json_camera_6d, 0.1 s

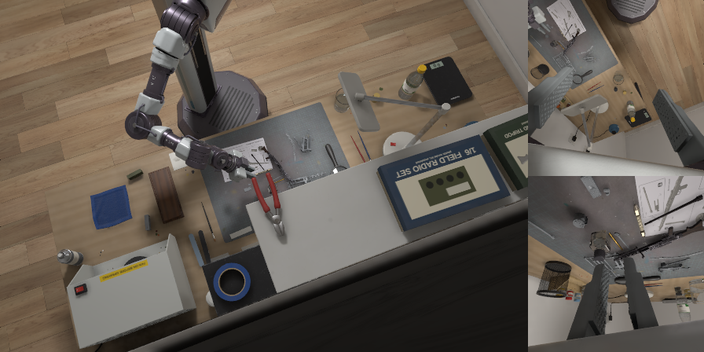R -39 -7 1587, 58 26 77, -19 -88 44, 20. L 55 -561 1091, 0 29 96, 42 -87 26, 104. Camera 2376, 0 -29 -96
{"right": {"position": [-0.039, -0.007, 1.587], "rotation": [-0.795, 0.397, 0.459, -0.188, -0.880, 0.435], "gripper": 0.020}, "left": {"position": [0.055, -0.561, 1.091], "rotation": [-0.908, -0.401, 0.123, 0.420, -0.869, 0.263], "gripper": 0.104}}

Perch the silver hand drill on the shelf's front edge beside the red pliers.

{"right": {"position": [-0.043, -0.012, 1.617], "rotation": [-0.810, 0.412, 0.417, -0.279, -0.896, 0.345], "gripper": 0.020}, "left": {"position": [0.055, -0.561, 1.091], "rotation": [-0.908, -0.401, 0.123, 0.420, -0.868, 0.264], "gripper": 0.104}}
